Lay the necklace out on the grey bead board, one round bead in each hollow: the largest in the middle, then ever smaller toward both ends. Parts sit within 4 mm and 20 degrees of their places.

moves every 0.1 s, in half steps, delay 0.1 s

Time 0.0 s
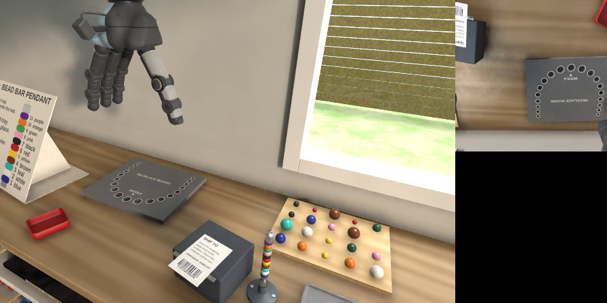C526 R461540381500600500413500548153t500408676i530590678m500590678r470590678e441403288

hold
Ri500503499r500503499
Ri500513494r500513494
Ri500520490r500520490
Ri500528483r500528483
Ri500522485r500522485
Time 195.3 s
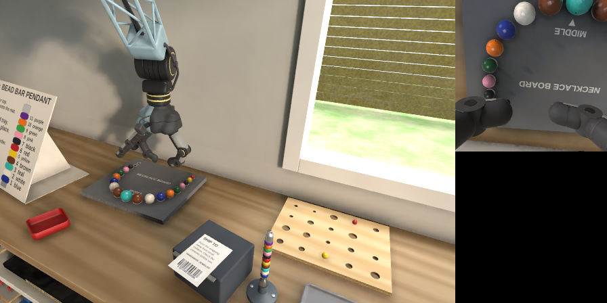C526 R460596425499600501407499536034t500470658i530624657m500527660r470622659e452449337

R595494439e551482463
R595496439e549484462
R595496439e552486462
R593498437499500502500e553490460
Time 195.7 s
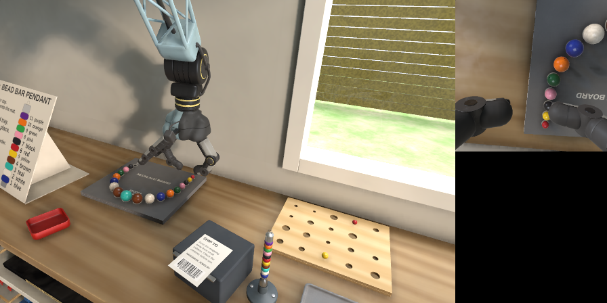C526 R482595411498600501407498536034t500470658i530624657m500527660r470622659e463445329

R595500439
R595502439
R595502439500500500500
R595504439
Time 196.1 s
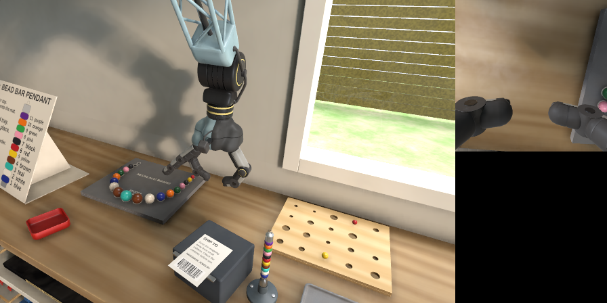C526 R502595398497600501407497536034t500470658i530624657m500527660r470622659e474443320

R593506440
R593508440500500500500
R595510439
R594510436501500503500
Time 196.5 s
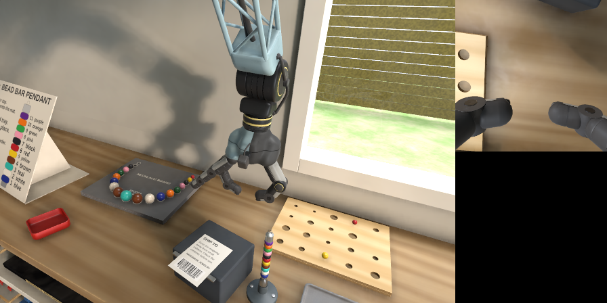C526 R521596385497600501407497536034t500470658i530624657m500527660r470622659e485444312

R593512437
R592514439
R590516443
R584516444
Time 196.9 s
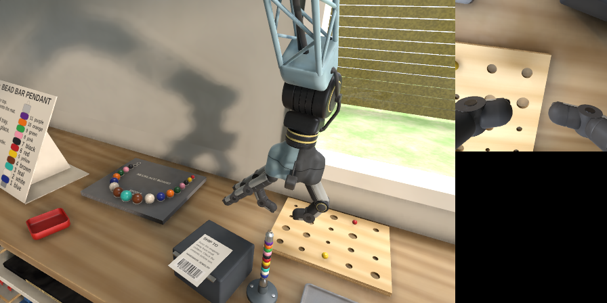C526 R538598373495600501407495536034t500470658i530624657m500527660r470622659e497448303

R573514451
R559510461e527516479
R541508471e517512487
R528506482500500500500e511508493
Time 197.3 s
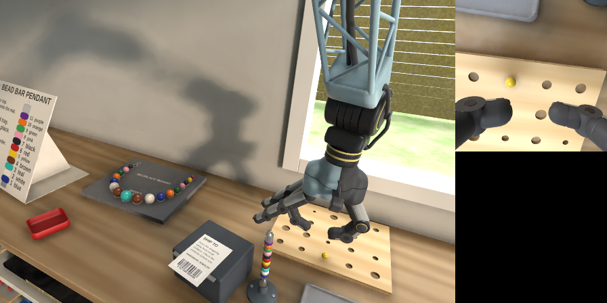C526 R556601361495600501407495536034t500470658i530624657m500527660r470622659e505452296

R514502490
hold
hold
hold
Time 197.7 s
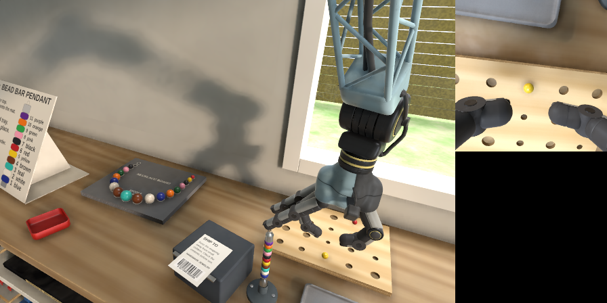C526 R560602359495600501407495536034t500470658i530624657m500527660r470622659e506453295

R501514503t500502500m500498500r500502498
R500528504t500505500m500495500
R498540503t500505500m500495500
R499542502t500504500m500495500
